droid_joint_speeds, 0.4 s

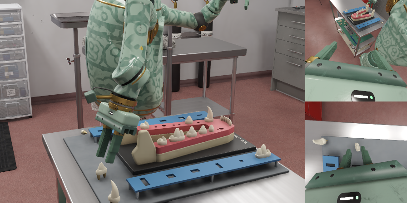R joints 1 130 -87 96 -37 27 70, 29 -733 71, -29 -23 -93, -67 74 2, 30. L joints 77 38 -27 102 -99 118 -77, 433 133 341, -18 -82 -54, -96 26 -8, 110. Torso joints 289. Base. Camera 184 -1660 531, -4 95 -32, 100 4 1

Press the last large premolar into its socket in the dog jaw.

[0.09, -0.02, -0.05, -0.02, -0.02, -0.03, -0.10, 0.73, 0.00, 0.00, 0.00, 0.00, 0.00, 0.00, 0.00, 0.00, 0.000, 0.000, 0.000, 0.000]
